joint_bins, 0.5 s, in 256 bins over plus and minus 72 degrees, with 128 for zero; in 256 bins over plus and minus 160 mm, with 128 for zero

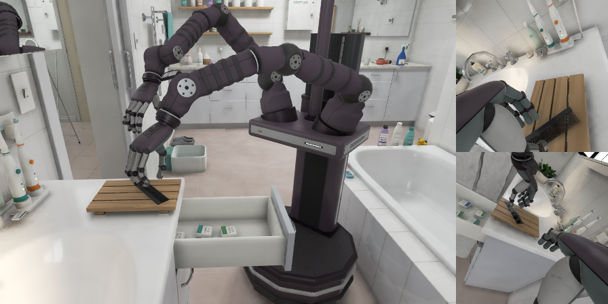R joints 25 25 27 99 -23 27 -19, 658 -280 254, 0 0 -100, 89 45 0, 114, tips 15 -48 120, 21 134 123, 4 134 123, -13 134 119, -31 134 100. L joints -28 72 -16 44 -20 37 26, 833 -36 205, 1 0 -100, -99 12 -1, 35, tips 15 -17 140, 21 -67 141, 4 -67 141, -13 -68 136, -28 -70 121. Torso joints 511. Camera 1197 576 564, -68 -62 -39, -67 74 0

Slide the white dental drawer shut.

128 128 128 128 128 128 128 255 128 128 128 128 128 128 128 128 128 128 128 128 128 128 128 128 94 121 193 145 79 97 79 128 128 128 128 128 128 128 128 128 128 128 128 128 128 128 128
